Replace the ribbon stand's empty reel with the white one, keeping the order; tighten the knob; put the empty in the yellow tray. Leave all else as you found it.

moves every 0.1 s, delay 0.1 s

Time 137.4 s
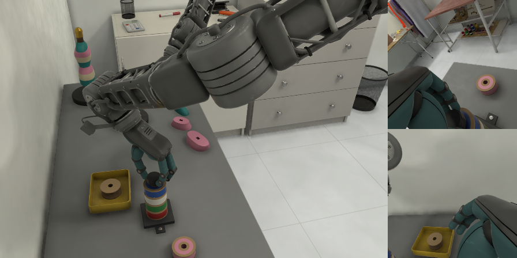C536 R472630451506577436400500491068t515505625i524588625m506588625r490540566e518560565 L477647398500600500406500534024t515474624i523436625m506434625r490457556e513556361

Lt499488497i499504499m500507498
L501500501500499500500t500497500i500501500m500502500
L501500501500497500500t501501500i500499500m500499500
L500500501500496501500t501503500i500496500m500497500
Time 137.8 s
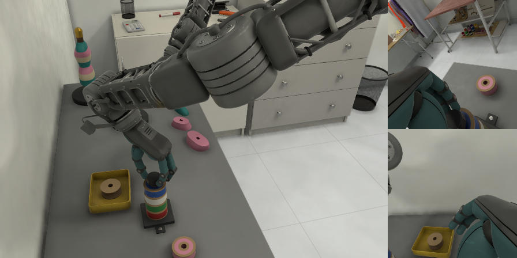C536 R472630451506577436400500491068t515505625i524588625m506588625r490540566e518560565 L477647398500600500406500533026t514475624i523435625m506433626r490457556e513556361

L500500501500489501500t500505499i500493500m500493499r500500501e500499497
L500500500500471500500t500509499i500488500m500489499r500501505
L499500499500453500500t500506500m500493500r500503506
L500501498501443500500i500495500r500503507e518510469
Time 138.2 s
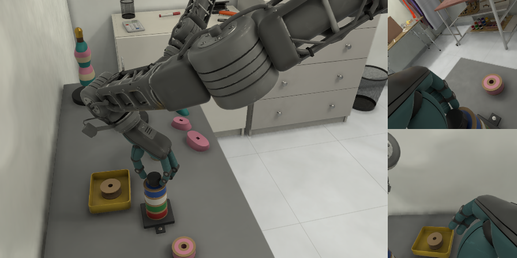C536 R472630452506577436400500491068t515505625i524588625m506588625r490540566e518560565 L477646399500600500401500516038t515481624i524428625m506426625r490458557e514557359

L501500500501441500500r500501505
L501500500501441500500r500500504
L501500501501442500500t500499500e533508457
L501500501501442500500
